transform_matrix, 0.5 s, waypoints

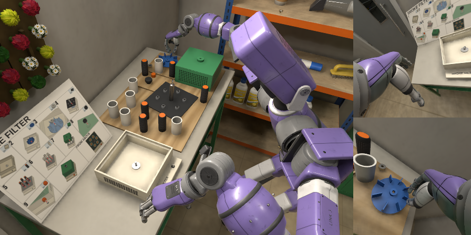R 383 -763 66, 0 1 -100, 86 -51 0, 15, tips 15 32 124, 24 62 126, 6 62 125, -10 40 66. L 504 253 202, 0 0 -100, -100 0 0, 96, tips 15 12 123, 21 -106 124, 4 -106 125, -13 -107 122. Base. Camera 536 566 882, -11 -69 -72, -99 11 4
right matrix: 0.510 0.860 0.003 0.383 0.860 -0.510 0.006 -0.763 0.007 -0.001 -1.000 0.066; gripper: 0.015; thumb: 0.015 0.032 0.124; index: 0.024 0.062 0.126; middle: 0.006 0.062 0.125; ring: -0.010 0.040 0.066
left matrix: 0.000 -1.000 0.000 0.504 -1.000 0.000 -0.001 0.253 0.001 0.000 -1.000 0.202; gripper: 0.096; thumb: 0.015 0.012 0.123; index: 0.021 -0.106 0.124; middle: 0.004 -0.106 0.125; ring: -0.013 -0.107 0.122
base: 0.000 0.000 0.000

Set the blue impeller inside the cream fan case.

right matrix: 0.510 0.860 0.002 0.384 0.860 -0.510 0.006 -0.763 0.007 -0.001 -1.000 0.037; gripper: 0.014; index: 0.024 0.061 0.126; middle: 0.006 0.061 0.126
